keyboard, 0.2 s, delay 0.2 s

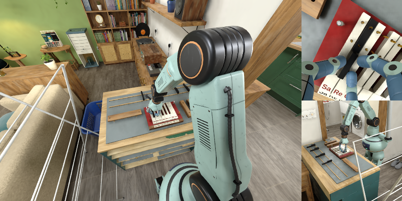R 24 623 429, -8 99 10, 96 5 26, 21, tips 0 -19 147, 16 9 146, -16 9 147. Base. Head -14 49. Camera 687, 0 75 66, 100 0 0

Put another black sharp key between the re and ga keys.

> a6 r25 w14 l1
